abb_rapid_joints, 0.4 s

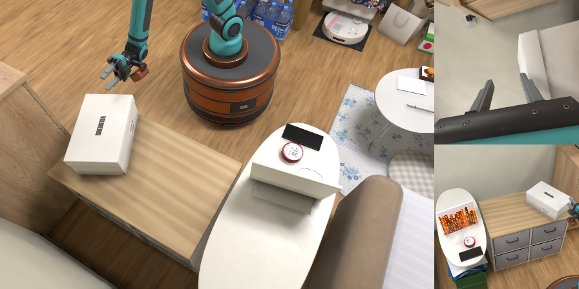R joints 28 19 139 -34 -74 -77, 716 -214 703, 100 8 4, 4 1 -100, 52. Camera 1209 576 1580, -45 -24 -86, -48 88 0
MoveAbsJ [28.1,19.2,138.5,-34.0,-73.9,-77.3], vmax, fine, tool0;
g_MoveTo 51.7;

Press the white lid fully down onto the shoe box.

MoveAbsJ [19.8,12.0,133.4,-23.3,-42.7,-80.9], vmax, fine, tool0;
g_MoveTo 0.1;
